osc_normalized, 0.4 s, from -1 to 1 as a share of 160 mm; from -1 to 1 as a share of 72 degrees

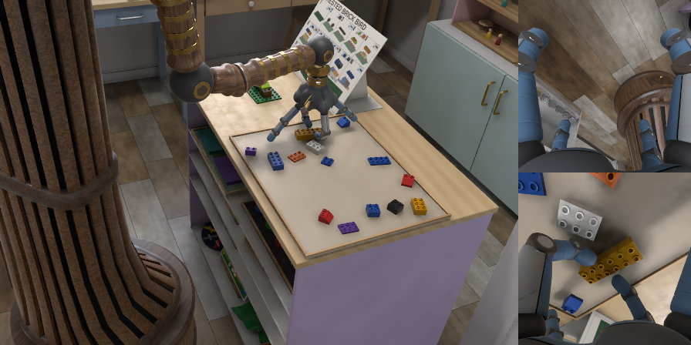R 538 -461 804, 4 -3 -100, 64 76 0, 39, tips 0 -30 162, 145 0 158, 0 29 162, -146 0 158. L 429 493 640, 0 0 -100, 85 -53 0, 195, tips 0 110 179, 110 0 179, 0 -110 179, -110 0 179. Base. Camera -848 -930 1787, 71 33 -62, 46 -89 5

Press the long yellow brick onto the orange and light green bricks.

[0.001, 0.005, -0.005, 0.000, 0.001, 0.007, 0.60, 0.000, -0.016, 0.009, 0.022, 0.000, -0.012, 0.000, 0.021, 0.013, -0.029, 0.000, -0.022, 0.000, 0.000, 0.000, 0.000, 0.000, 0.000, -1.00, 0.000, 0.000, 0.000, 0.000, 0.000, 0.000, 0.000, 0.000, 0.000, 0.000, 0.000, 0.000, 0.000, 0.000, 0.000]
